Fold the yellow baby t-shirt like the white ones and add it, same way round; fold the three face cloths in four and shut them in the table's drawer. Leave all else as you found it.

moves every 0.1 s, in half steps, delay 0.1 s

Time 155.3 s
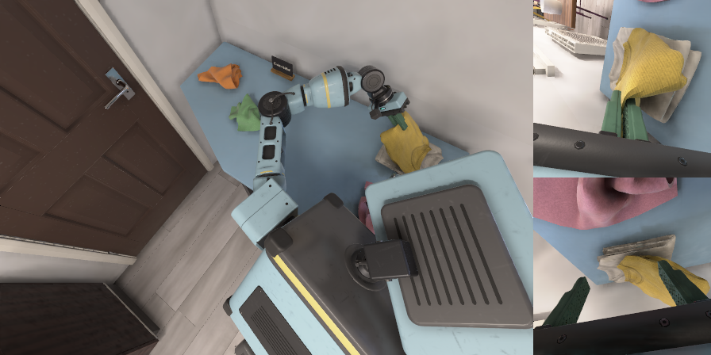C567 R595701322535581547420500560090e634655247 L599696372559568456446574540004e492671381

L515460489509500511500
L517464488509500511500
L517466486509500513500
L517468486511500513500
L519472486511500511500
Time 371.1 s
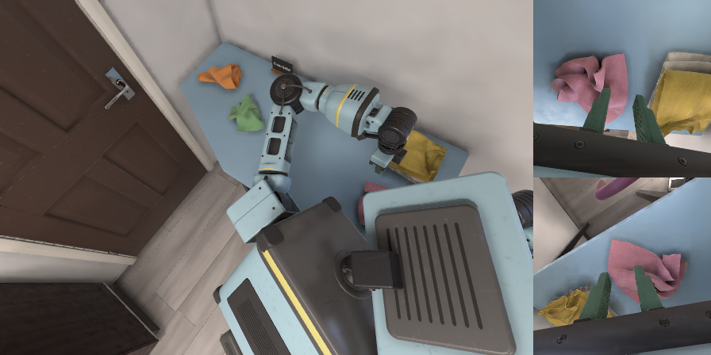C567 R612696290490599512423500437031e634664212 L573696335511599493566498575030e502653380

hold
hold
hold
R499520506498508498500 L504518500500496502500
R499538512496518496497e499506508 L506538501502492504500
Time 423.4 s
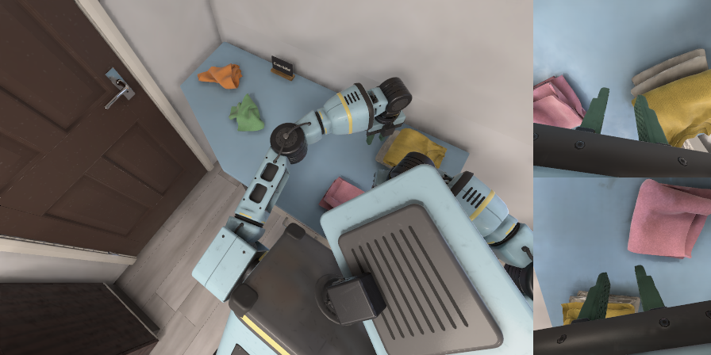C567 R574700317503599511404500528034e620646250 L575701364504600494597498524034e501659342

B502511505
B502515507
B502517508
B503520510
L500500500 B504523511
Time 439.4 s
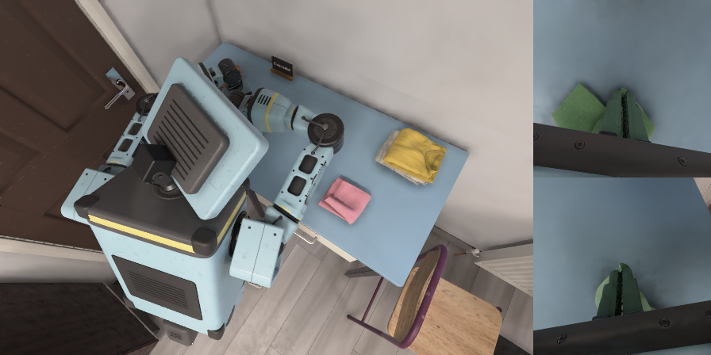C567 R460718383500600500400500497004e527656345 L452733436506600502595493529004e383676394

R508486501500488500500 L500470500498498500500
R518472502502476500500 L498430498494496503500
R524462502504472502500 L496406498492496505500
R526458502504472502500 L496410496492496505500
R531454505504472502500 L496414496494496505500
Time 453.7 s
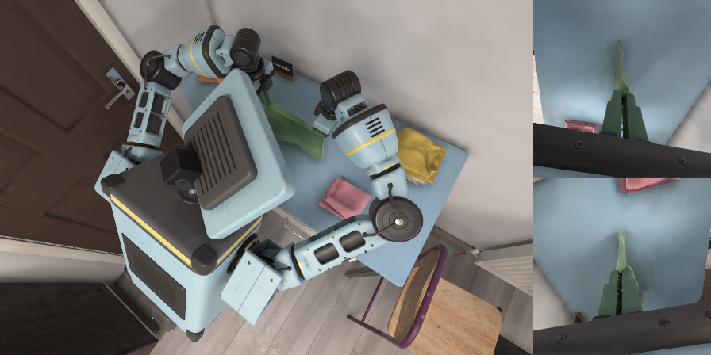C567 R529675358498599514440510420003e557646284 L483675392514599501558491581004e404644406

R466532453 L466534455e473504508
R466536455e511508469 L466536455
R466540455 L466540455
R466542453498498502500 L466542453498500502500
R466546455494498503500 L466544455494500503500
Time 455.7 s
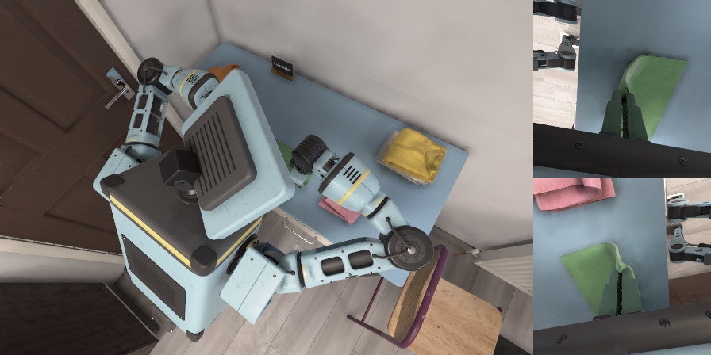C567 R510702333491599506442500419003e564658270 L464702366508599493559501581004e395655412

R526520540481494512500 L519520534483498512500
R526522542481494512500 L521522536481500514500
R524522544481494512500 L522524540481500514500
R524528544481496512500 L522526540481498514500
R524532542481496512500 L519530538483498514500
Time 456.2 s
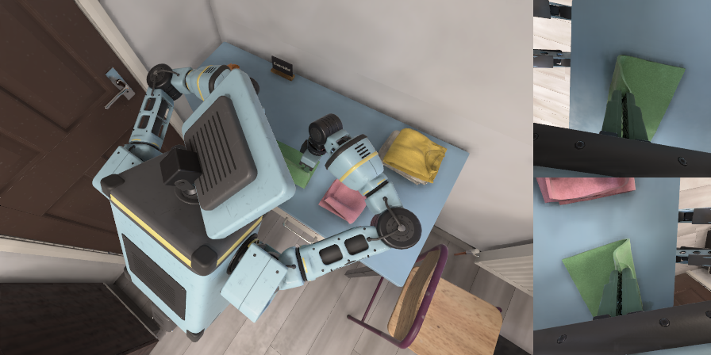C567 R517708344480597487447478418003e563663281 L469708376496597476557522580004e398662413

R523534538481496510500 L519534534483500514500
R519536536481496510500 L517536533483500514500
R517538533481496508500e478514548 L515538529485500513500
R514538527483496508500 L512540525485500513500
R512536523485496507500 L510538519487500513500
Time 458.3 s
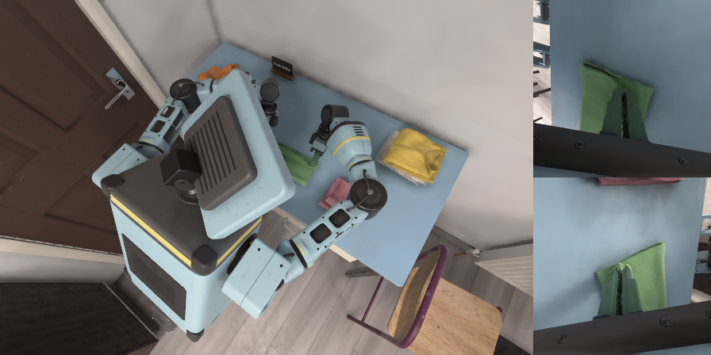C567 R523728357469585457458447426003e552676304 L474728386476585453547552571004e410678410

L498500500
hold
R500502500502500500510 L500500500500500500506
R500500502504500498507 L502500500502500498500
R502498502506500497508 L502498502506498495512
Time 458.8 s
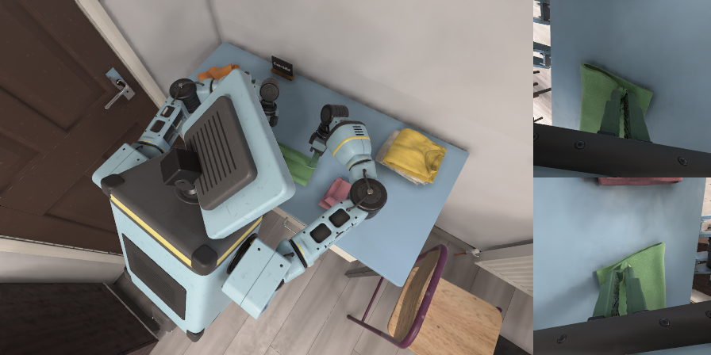C567 R523728357469585458458448426011e552676304 L474728386477585453547552571010e410678410

R502496502508500495500 L502496504508498495500
R504496504508500495513 L502494504508500495509
R504492504508500495500 L504492504508500495500
R504490504510500495500 L505492506510500495500
R505488506511502493500e507482489 L505488506511500493500
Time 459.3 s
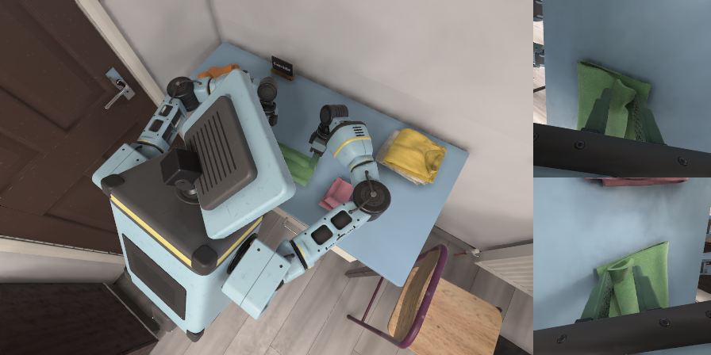C567 R524727358473589464456455422028e554675302 L475727387481589459548545575028e408676410

R505484508513502491504 L505482506513498491504
R505476508515500491500 L505476508515498491500
R505474508515500493500 L505474508515500491500
R505482506510502495500 L505482506510500495500
hold
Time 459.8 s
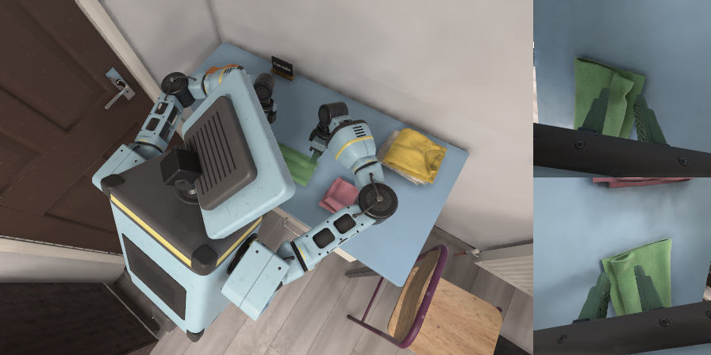C567 R525721359479595476453468418032e556670298 L476721389488595471551531580032e406672411

hold
hold
R483502487509500493496 L494502482511500493496
R466502475521502486500 L491502465521500486500
R459500471525502484496 L488500457525500484496e478476504
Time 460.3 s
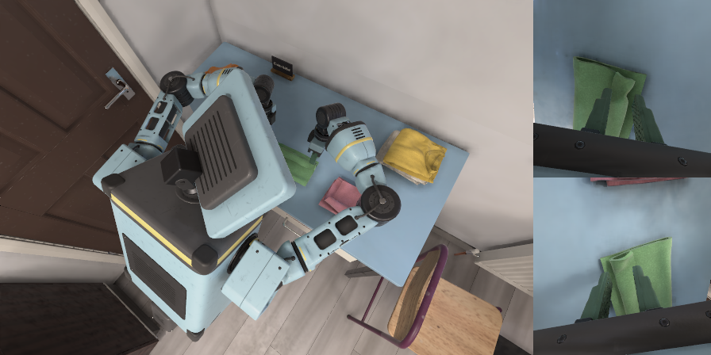C567 R523722358483597481451475417028e557669297 L475722387491597476552525582028e405670412

R464500477525502486500 L491500463525500484500
R470502483525502486496 L492502473523500484496
R477504486525504486500 L492504479523500486500
R483502489525502486496 L497502484525498486496
R489504493523502486500 L497504488523498486500
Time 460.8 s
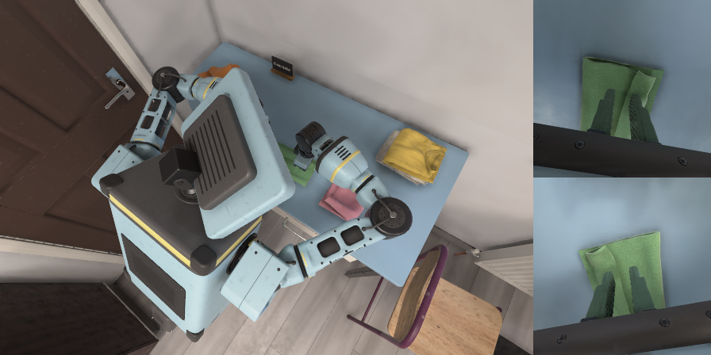C567 R515722353497600505447502415016e561667288 L473722379506600499553498585015e400666412

R496512496513502491496 L497512494513500491496
R498522496e502506498 L498520498
R498536498500500500497e502510500 L498534498500500500497e504514500
R500540498 L498540498
R500524498 L500524498
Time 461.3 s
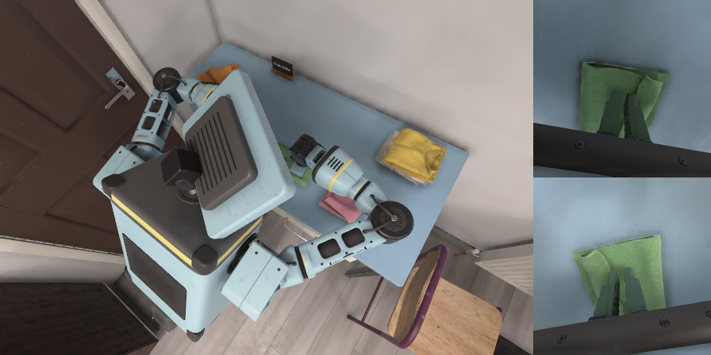C567 R513728352502599513446513417009e562668285 L472728378511599508552488584007e400667413

R500510498 L500512500
R498500500500500500497
L500500500
R500500500500500500506
hold
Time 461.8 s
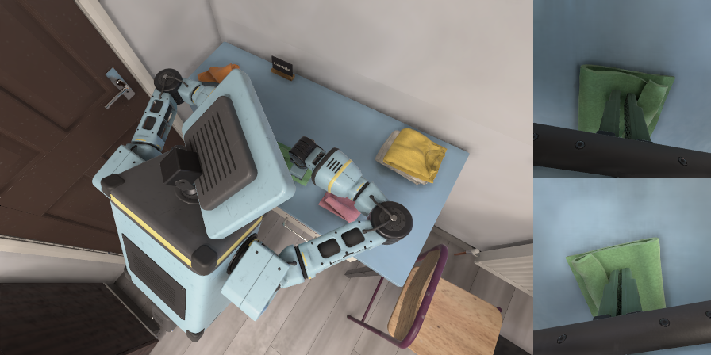C567 R513730351502599513446513417002e562670285 L472730377511599507552488584007e401668413

hold
R500502500
L500502500
R500504500
L500502500
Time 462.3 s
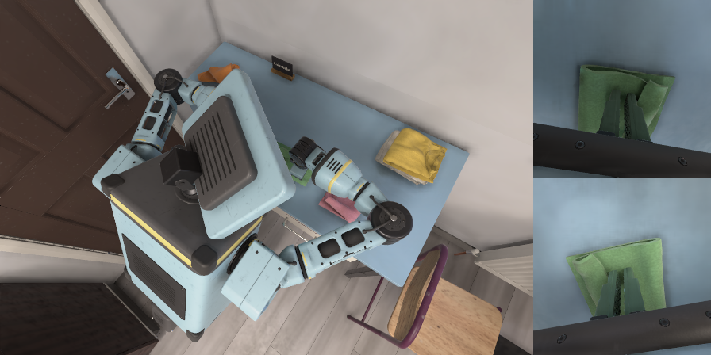C567 R513730351502599513446513417007e562670285 L472730377511599507552488584007e401668413

hold
R500500500500500500497
L500502500500500500497
hold
R500500500500500500508
L500498500500500500508
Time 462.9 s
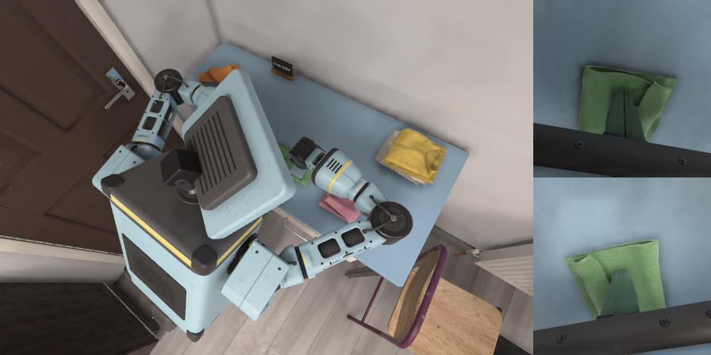C567 R513730351502599513446513417000e562670285 L472731377511599507552488584000e401668413

hold
hold
hold
hold
R505500506500500500513 L505500506500500500513
R507500511500500500525 L507500511500500500525
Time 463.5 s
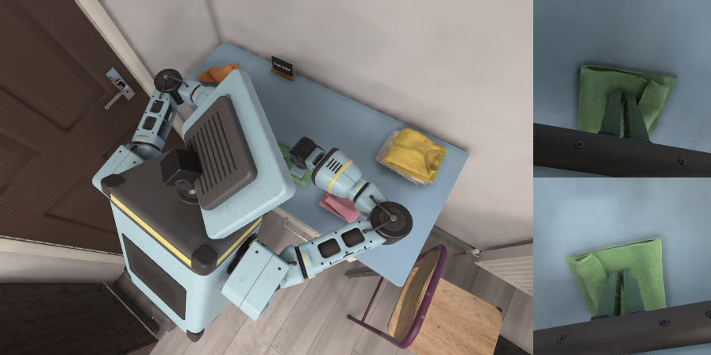C567 R513730351502599513446513417006e562670285 L472730377511599507552488584006e401668413

R507500513 L507500513
R507500513500500500523 L507498513500500500513
R507498511 L509498513
R507500511500500500512 L509498511500500500512
R509500513 L507498511
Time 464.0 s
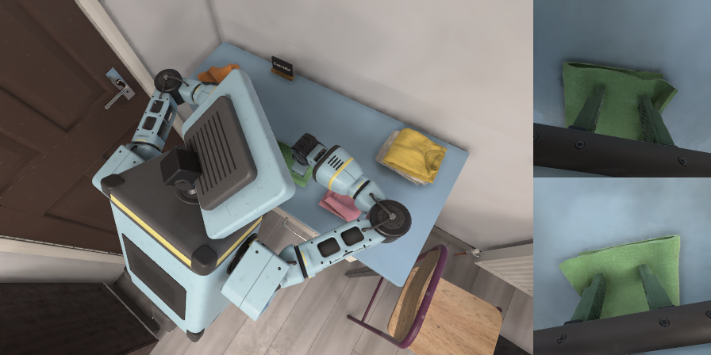C567 R515730354502599513446512416044e561670287 L474730381511599507552488584044e401669413

R509500513500500500513 L507498511500500500513
R509498513 L507498513
R507500511500500500512 L507500513500500500512
R507500513 L507500513
R507500513 L507498511
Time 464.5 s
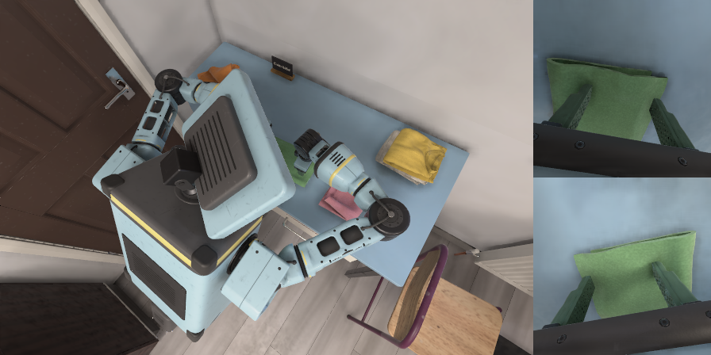C567 R517730358502599513446512417082e561670288 L476730384511599507552488584081e401669413

hold
R502500502 L502500502
hold
hold
hold
R502472502498506502496 L500476502500502502496
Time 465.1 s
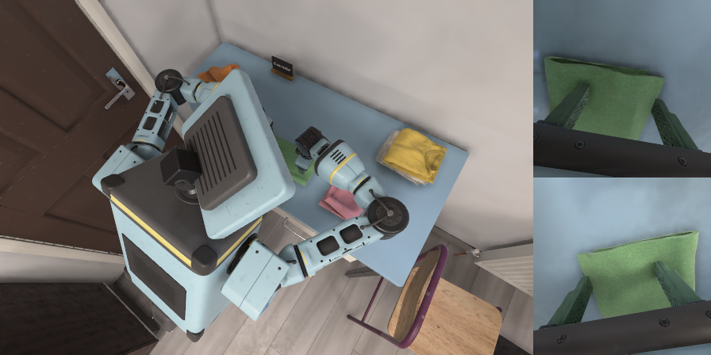C567 R518729359502599513446512416082e561670289 L477729385511599507552488584081e401669412

R502446502496512502500 L500452504498506502500
R500442500496512502496e496466502 L501442506496506502496e496470498
R498458498496514502500 L497450508496504502496e494472499
R498478500496522502496 L497454514e492476501
R496494502498530500500 L496460518500498502496e490478499
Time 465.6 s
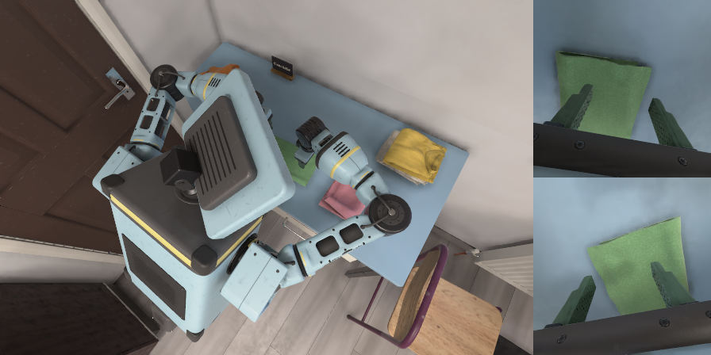C567 R518718359501600510437508423069e560665289 L477718387510599505556491583073e400663412

R492500505500536500496 L492462527502496502500
R488500505500536498500 L489462533502496500496
R485500507498534498496 L485462539502494500500
R481500510498534500500 L484464546502494500496
R477502510498536500495 L481466554502496500500
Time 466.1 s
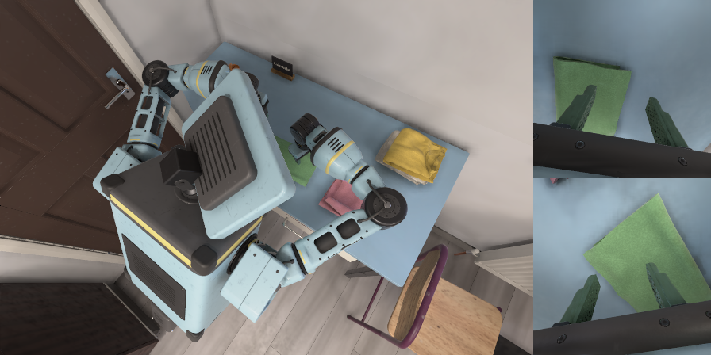C567 R516718361505600507416508447061e558663293 L474707396509599506552490585061e396658412

R473502510498536498500 L479466560502496500496
R467500513500534498497e481490534 L476468566502494500500
R463500515500534498500e477490538 L474472573502494500496
R459502518498534500497e475494538 L471474579504496502500
R457504518498536500500e470496543 L469474585504496502496
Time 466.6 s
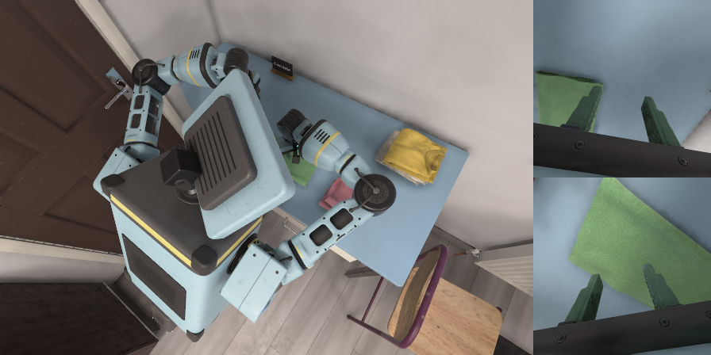C567 R507718364508600504403509477050e553662302 L468699413509599508548489587053e388656413

R453504518498536498497e470496543 L468478589502496500500
R450504521500534498500e464492541 L462482596502496500496
R446504523500534500496 L461484602504494500500
R442502525500534500500 L462486598504494500496
R438504526498534500497 L477494560
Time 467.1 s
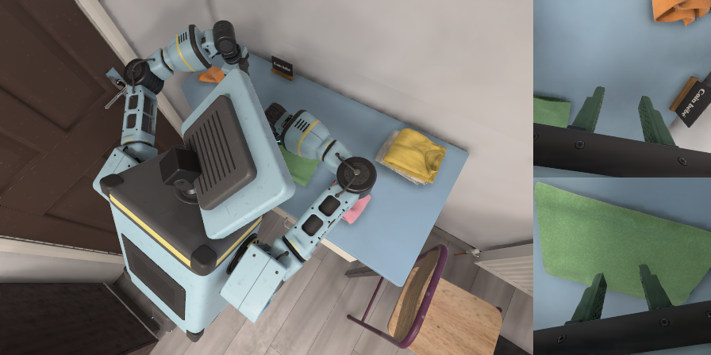C567 R494719370509600500401509510043e544660313 L459693439508599511545487588041e382655413

R436506526498536498500 L492498521500500500496
R434506526500536498497
R430506528500534500500 L502500498502500500496
R424508531500534500497e434500544
R428508528500532500500 Le498494498
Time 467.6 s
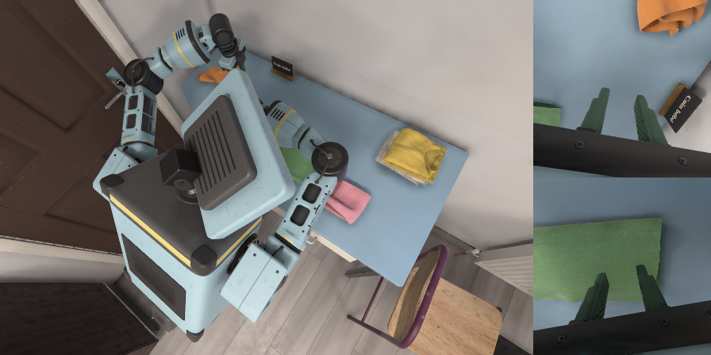C567 R476721377510599495410511541034e529662326 L457693444508599512544486589033e381656413

R455504518500520500500
R484500505 L500498500500500500500
hold
R502500500500500500500
hold
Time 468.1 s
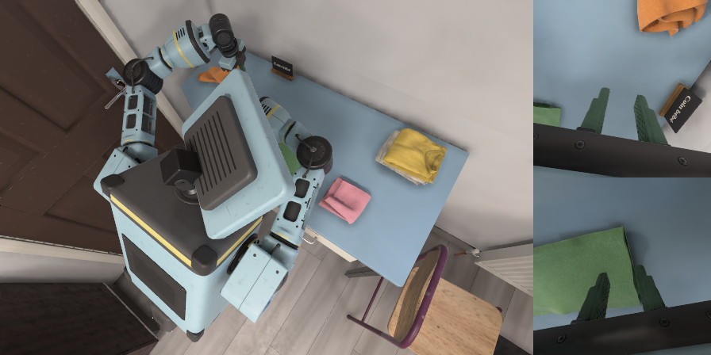C567 R468722380509599494415511552034e519661332 L457693444508599512544486589033e381655413

R500502500
R500512498
R502524498
R504530498
R504530498
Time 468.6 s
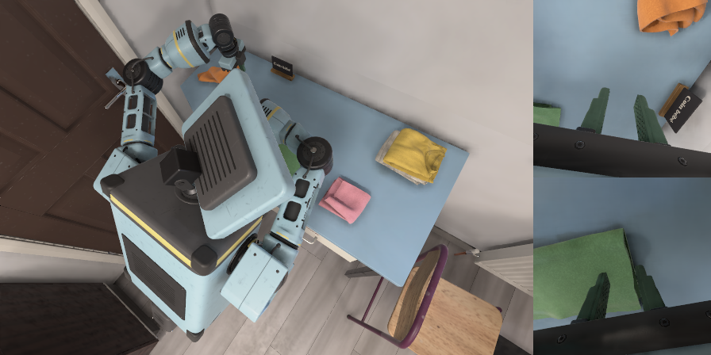C567 R468725380509599493416511552034e519663332 L457693444508599512544486589033e381655413

R502528498
R502526498
R502516498
hold
R500500500
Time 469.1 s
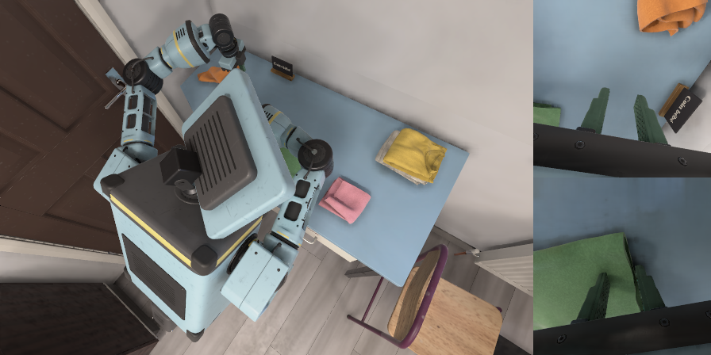C567 R468731380509599494415511552034e520667332 L457693444508599512544486589033e381655413

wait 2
R500504500
R500506500
R500508500
R500510500
R502510500
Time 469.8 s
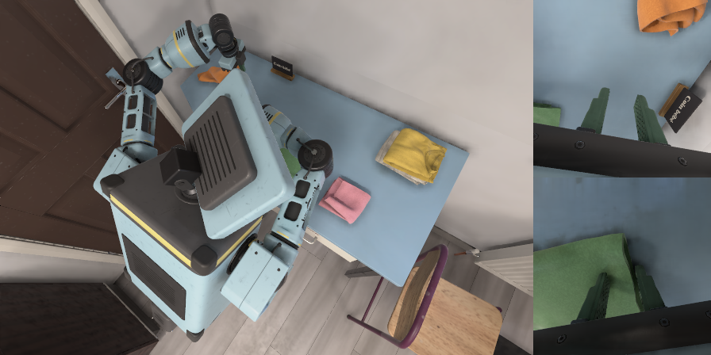C567 R468732380509599494415511552034e520667332 L457693444508599512544486589033e381655413

R502508500500500500497
R502506500500500500496
R502506500500500500509
R500506500
hold
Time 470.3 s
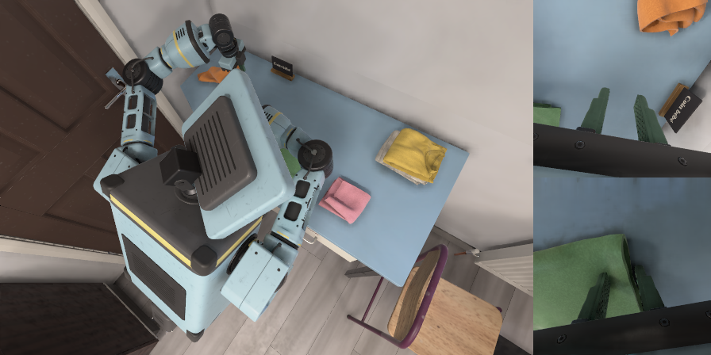C567 R469732380510599493416512552033e520667332 L457693444508599512544486589033e381655413

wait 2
R500506500500500500496
R502508498
R502508498500500502496
R504508498
R504508498500500502496
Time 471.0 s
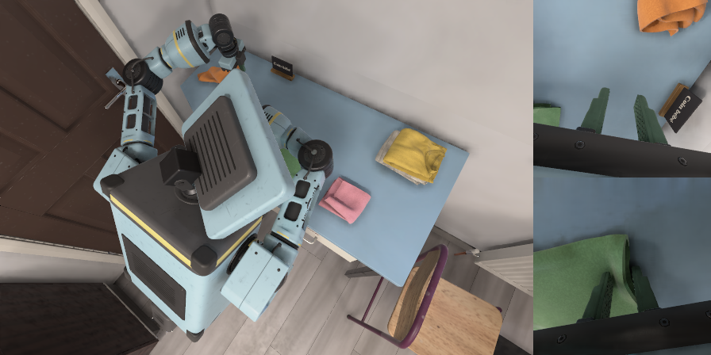C567 R469732379510599493416512552026e520667332 L457693444508599512544486589033e381655413

hold
R504508498500500500496
hold
R504508498500500500496
hold
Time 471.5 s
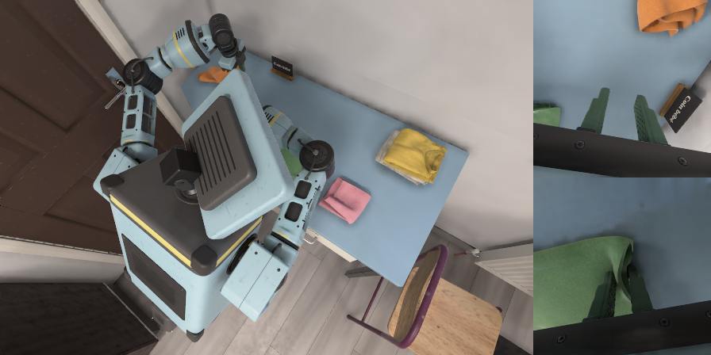C567 R470732379510599494416512552018e521667331 L456693444508599512544486589033e381655413

R504508498500500502496
R506508495
R506508495500500500497
hold
R504508498500500500497
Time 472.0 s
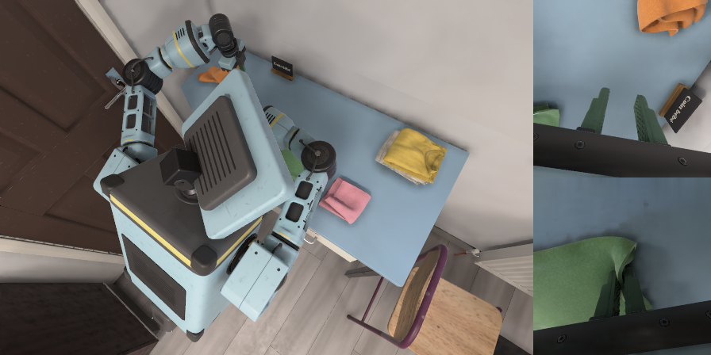C567 R470732378510599494416511552008e522667331 L457693444508599512544486589033e381655413

R506508497
hold
R504508498
hold
hold
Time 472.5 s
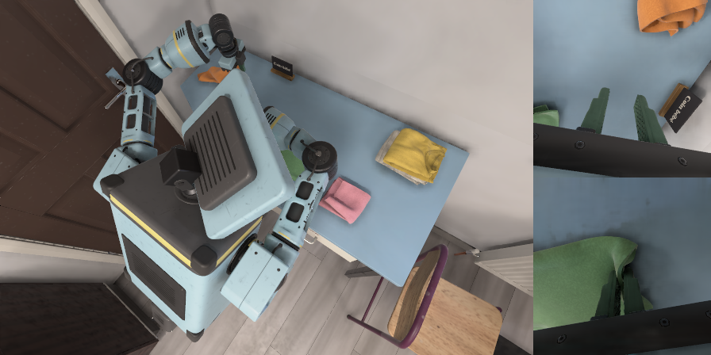C567 R471732378510599494416511552006e523667330 L456693444508599512544486589033e381655413

R504484498500500504500
R508468495503500508500
R509460493505500512500
R511458493507500511500
R515456491509500511500
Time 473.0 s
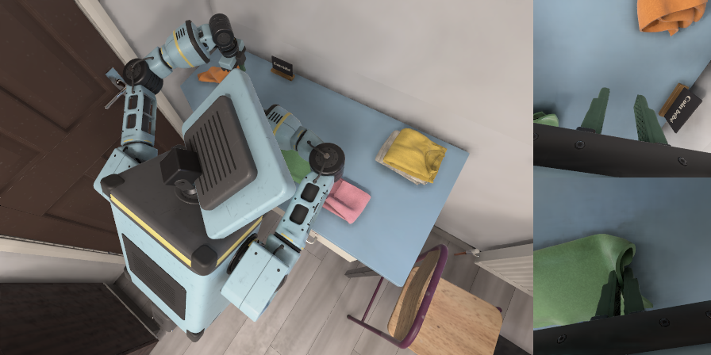C567 R473725377503600497415505553006e527666328 L457693444508599512544486589033e381655413

R517460488509500511500
R523462486507500511500
R527466484507500511500
R528468481507500511500e543486460
R530472479507500511500e544488456
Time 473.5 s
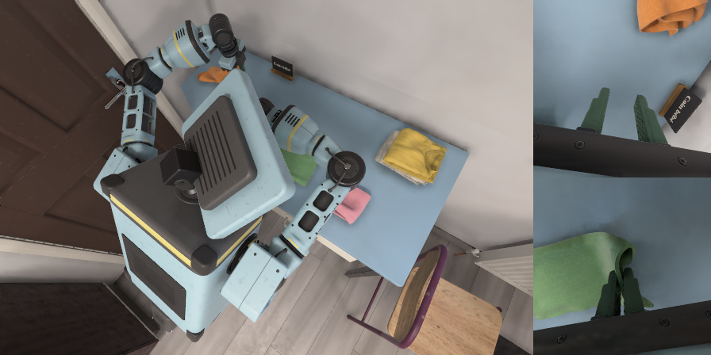C567 R479715373493600504415492553006e538663319 L457693444508599512544486589033e381655413

R536476479509500509500e542498454
R538480477509500511500
R540484474507500511500
R540490474507500511506
R540494474507500511500 L500500500
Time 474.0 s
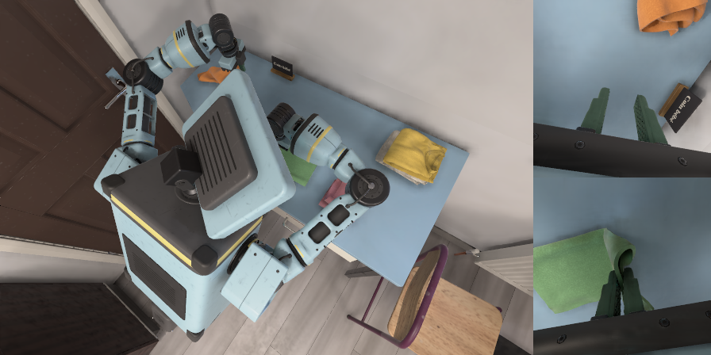C567 R489709367484598512417480552006e550662306 L457693444508599512544486589033e381655413

R542498474507500511500
R544504474507500511500
R542506474509500511500
R540512474509500511500
R540516474507500511500e524518436
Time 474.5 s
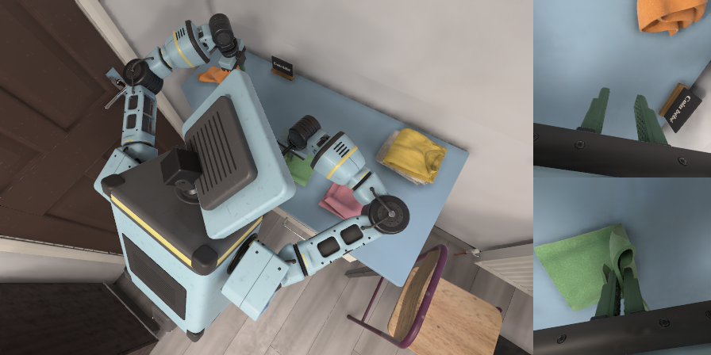C567 R500710360474595519419468550006e560668290 L457693444508599512544486589033e381655413

R538520477507500511500
R536522479509500511500
R532528479509500511500
R528528481507500509500
R517520488505500506500
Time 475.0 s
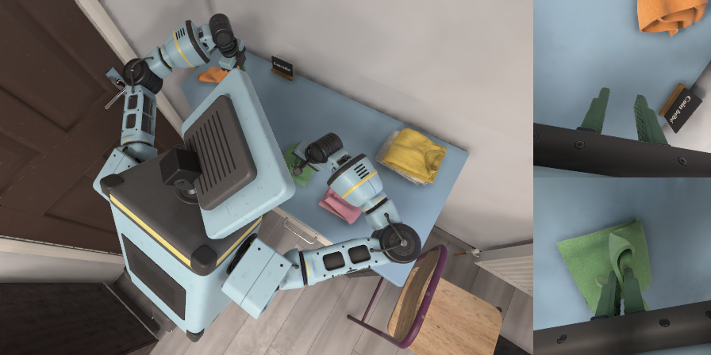C567 R509716354464590526423456547006e565675273 L457693444508599511544486589033e381655413

hold
hold
hold
hold
R489482507493500495500
